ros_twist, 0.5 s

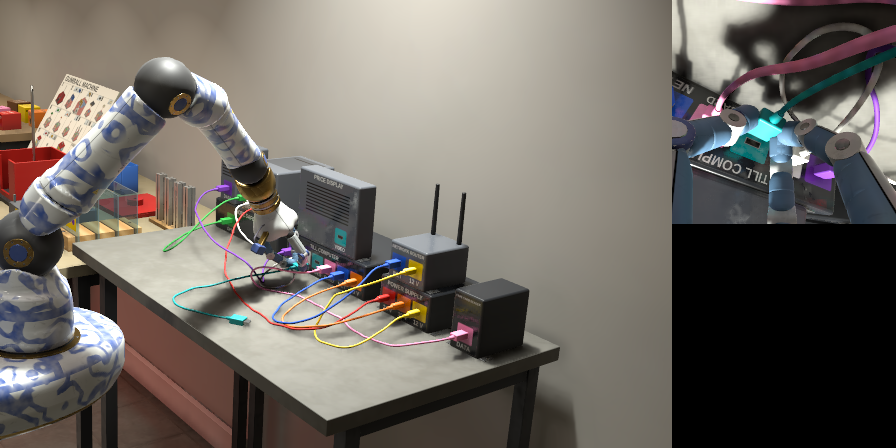R 618 40 44, 50 4 -87, -5 100 2, 10, tips 0 -29 145, 1 2 145, -7 1 148. Base. Camera -424 -1419 653, 59 75 -28, 80 -60 6

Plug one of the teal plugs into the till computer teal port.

twist: {linear: {x: 0.017, y: 0.003, z: 0.001}, angular: {x: 0.01, y: 0.03, z: 0.09}}
gripper: {position: 0.028}
thumb: {thumb_x: 0.000, thumb_y: -0.007, thumb_z: 0.007}
index: {index_x: 0.007, index_y: 0.004, index_z: 0.012}
middle: {middle_x: -0.008, middle_y: 0.004, middle_z: 0.014}
cmd_vel: {linear: {x: 0.000, y: 0.000}, angular: {z: 0.000}}
